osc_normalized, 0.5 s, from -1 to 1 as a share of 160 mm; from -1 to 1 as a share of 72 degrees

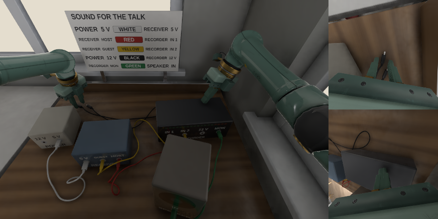R 648 -39 890, -13 37 -92, 58 -73 -38, 0. L 600 502 807, 4 14 -99, 97 -22 1, 26. Base. Head 13 45. Camera 192 18 1263, 69 15 -70, 22 -98 0

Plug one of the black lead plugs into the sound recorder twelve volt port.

[0.000, 0.000, 0.000, 0.000, 0.000, 0.000, 1.00, 0.001, -0.001, -0.072, 0.000, 0.000, 0.000, 0.52, 0.000, 0.000, 0.000, 0.000, 0.000]
